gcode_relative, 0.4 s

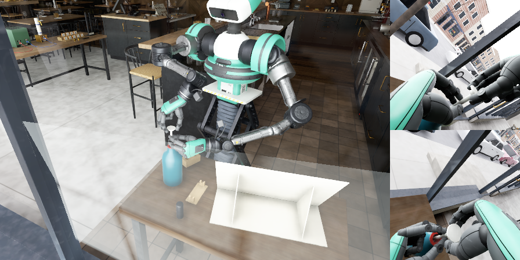R 512 66 278, -1 0 -100, 81 -59 0, 29, tips 15 24 124, 24 67 125, 6 68 125, -10 40 66, -22 39 60. L 513 72 234, 17 -99 2, -99 -17 0, 5, tips 15 -36 124, 24 -55 125, 6 -56 125, -10 -43 56, -22 -42 51. Base. Camera 1124 704 802, -66 -55 -52, -65 76 2

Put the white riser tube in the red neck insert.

T1 G91 G1 X0.0 Y0.0 Z0.0 A0.0 B0.0 C0.0 S12.1
T1 M100 (thumb) 0.3 8.9 -2.1
T1 M100 (index) -1.0 -4.8 -0.2
T1 M100 (middle) 0.0 -5.1 -1.3
T1 M100 (ring) 0.1 0.3 -3.8
T1 M100 (little) 0.7 0.1 -2.7
T2 G91 G1 X0.5 Y0.4 Z-3.0 A0.0 B0.0 C0.0 S12.9
T2 M100 (thumb) 0.0 8.0 1.0
T2 M100 (index) 0.8 -8.9 0.9
T2 M100 (middle) 0.2 -7.1 1.0
T2 M100 (ring) 0.1 1.3 1.2
